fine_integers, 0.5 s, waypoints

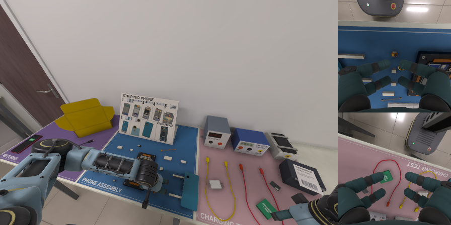R 299 -339 131, 0 0 -100, -32 95 0, 35, tips 19 -26 110, 19 26 110, -19 26 111, -19 -26 110. L 333 142 28, 17 1 -99, -3 100 0, 13, tips 19 14 110, 19 -15 109, -19 -14 109, -19 14 109. Base. Camera 136 21 646, 77 20 -61, 25 -97 0
29913,-33901,13058,-5085,30975,60,3539,1857,-2577,11005,1857,2582,11033,-1857,2588,11061,-1857,-2580,11034,33275,14155,2814,-479,29681,74,1280,1856,1443,10951,1857,-1456,10938,-1857,-1442,10924,-1857,1438,10876,0,0,0

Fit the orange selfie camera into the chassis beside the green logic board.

29916,-33911,13053,-5085,30975,48,3531,1857,-2609,11012,1857,2514,11080,-1857,2568,11048,-1857,-2511,11080,33331,14150,495,-640,29672,86,1251,1856,1459,10962,1857,-1465,10930,-1857,-1467,10939,-1857,1448,10867,-21,0,0
